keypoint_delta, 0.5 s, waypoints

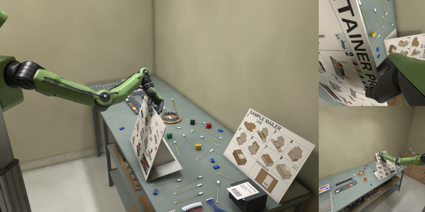R -42 650 1355, -16 60 -78, 87 47 18, 0, tips 15 40 124, 21 53 125, 4 53 126, -13 52 121. Base. Camera 913, 0 41 91, 100 1 0

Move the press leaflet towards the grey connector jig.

R501457499499500499499500499t502520492i499491496m500494497r501498499 B500500500
